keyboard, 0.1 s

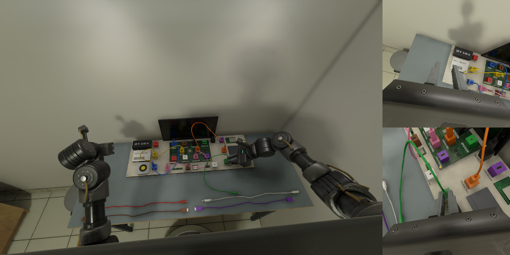R 208 774 386, -60 79 11, 19 0 98, 10. L -370 600 353, -10 81 58, 99 0 16, 29. Base. Head -5 52. Camera 825, 0 79 62, 100 0 0

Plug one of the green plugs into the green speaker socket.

R> x10
